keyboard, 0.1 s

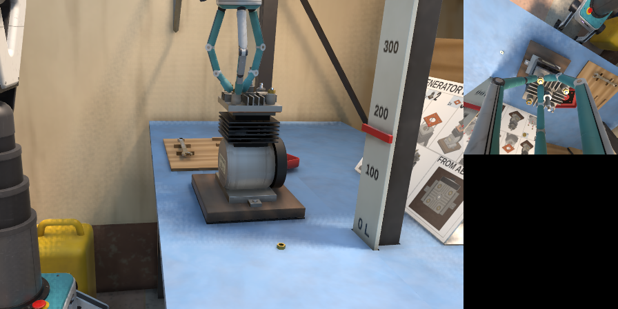R 16 110 825, 4 100 6, -14 -5 99, 17, tips 0 -15 199, 13 7 199, -13 7 199. Camera 1121, 1 29 96, 100 -5 0

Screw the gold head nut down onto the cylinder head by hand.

> q12 l1 index 1 1 0
